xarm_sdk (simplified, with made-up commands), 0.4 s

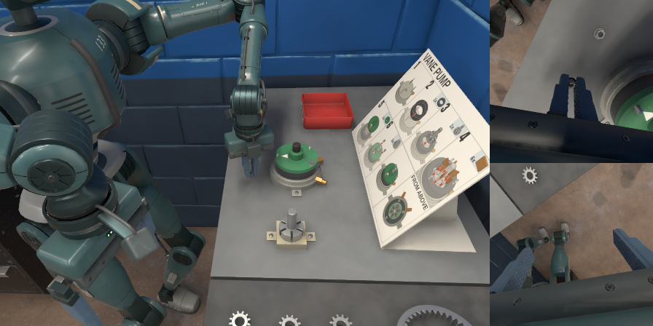R 385 -287 245, 0 0 -100, 0 -100 0, 110. L 382 161 39, 0 -1 -100, 78 63 -1, 9. Base. Camera 639 -440 636, -31 69 -66, 93 37 -6
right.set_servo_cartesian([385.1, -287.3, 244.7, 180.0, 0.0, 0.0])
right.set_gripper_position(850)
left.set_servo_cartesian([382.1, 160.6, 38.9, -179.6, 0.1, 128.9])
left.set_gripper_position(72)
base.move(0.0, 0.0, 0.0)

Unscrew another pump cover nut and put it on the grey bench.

left.set_servo_cartesian([377.2, 157.0, 12.3, -179.9, 0.3, 115.3])
left.set_gripper_position(0)
